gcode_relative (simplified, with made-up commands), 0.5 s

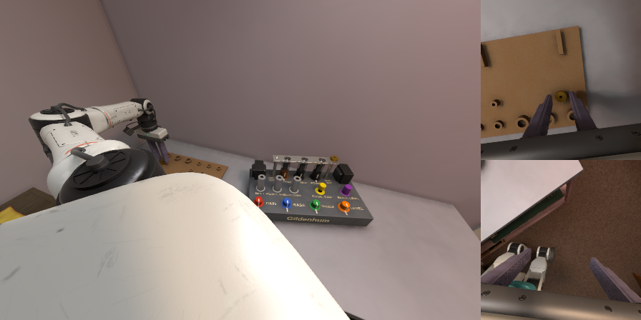R 330 -261 1092, 0 0 -100, 0 -100 0, 128. L 59 783 842, 0 0 -100, -67 74 0, 38. Base. Head 62 40. Camera 110 75 1338, 36 68 -64, 88 -47 0

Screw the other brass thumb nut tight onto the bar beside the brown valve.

T2 G91 G1 X-1.1 Y0.3 Z-14.0
